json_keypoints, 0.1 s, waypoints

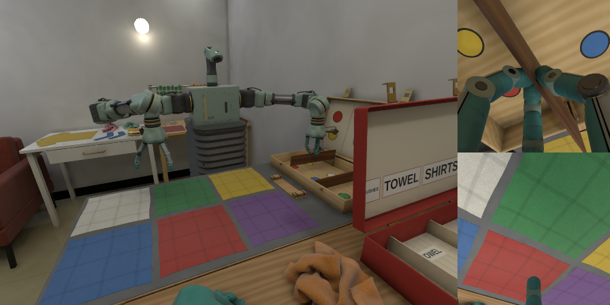R 406 -356 167, 0 0 -100, 0 100 0, 142, tips 0 -82 147, 71 41 147, -71 41 147. L 459 389 101, 3 -2 -100, 100 0 3, 0, tips 0 9 146, 5 -4 145, -5 -4 145. Base. Camera 1243 -359 484, -88 32 -34, 35 93 -3
{"right": {"points": [406.1, -356.2, 286.7, 405.8, -437.2, 166.7, 405.9, -275.1, 166.7], "thumb": [0.0, -81.8, 146.7], "index": [70.7, 40.8, 146.7], "middle": [-70.7, 40.8, 146.7]}, "left": {"points": [454.9, 391.7, 220.9, 468.9, 389.3, 101.3, 448.9, 389.2, 100.6], "thumb": [0.0, 9.4, 145.9], "index": [5.1, -4.5, 145.0], "middle": [-4.8, -4.4, 145.4]}, "base": [0.0, 0.0, 0.000]}

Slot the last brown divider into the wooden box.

{"right": {"points": [406.2, -356.6, 286.3, 406.0, -437.6, 166.3, 406.1, -275.5, 166.4]}, "left": {"points": [454.1, 387.8, 216.9, 482.7, 387.5, 97.8, 433.8, 387.3, 96.1], "thumb": [0.0, -15.8, 128.9], "index": [-22.3, 13.2, 119.9], "middle": [22.8, 13.3, 119.3]}, "base": [0.1, 0.7, 0.000]}
